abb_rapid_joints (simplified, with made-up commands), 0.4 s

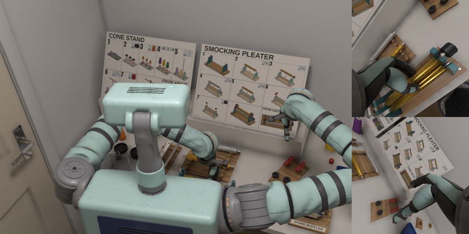R joints 54 87 -34 117 99 -81 60, 491 -311 1066, 0 0 -100, 98 18 0, 81, tips 13 -10 103, 18 89 104, 3 90 105. L joints 99 18 -99 92 98 -74 112, 401 -74 862, -40 6 -91, -90 13 41, 26, tips 12 -20 104, 20 -59 106, 6 -59 105. Torso joints 256. Base. Camera -598 -271 1998, 75 23 -63, 22 -97 -9
T_ROB_R: MoveAbsJ [54.1,86.9,-33.7,117.2,99.0,-80.6,60.3], v10, fine, tool0;
T_ROB_R: g_MoveTo 80.6;
T_ROB_R: Set_thumb [12.7,-10.4,103.3];
T_ROB_R: Set_index [17.8,89.0,104.3];
T_ROB_R: Set_middle [3.4,89.7,105.3];
T_ROB_L: MoveAbsJ [98.8,18.3,-99.3,92.1,97.9,-74.4,111.9], v10, fine, tool0;
T_ROB_L: g_MoveTo 26.0;
T_ROB_L: Set_thumb [12.0,-20.3,104.5];
T_ROB_L: Set_index [20.2,-59.1,105.5];
T_ROB_L: Set_middle [5.5,-58.7,105.2];
Set_torso [255.9];
Set_base [0.0,0.0,0.0];

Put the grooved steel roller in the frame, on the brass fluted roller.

T_ROB_R: Set_thumb [12.6,-10.3,103.3];
T_ROB_R: Set_middle [3.4,89.6,105.3];
T_ROB_L: MoveAbsJ [102.5,20.2,-97.9,93.9,99.3,-76.0,112.7], v100, fine, tool0;
T_ROB_L: Set_thumb [12.1,-20.0,104.5];
T_ROB_L: Set_index [20.2,-59.2,105.5];
T_ROB_L: Set_middle [5.5,-58.6,105.3];
Set_base [0.0,0.1,0.0];
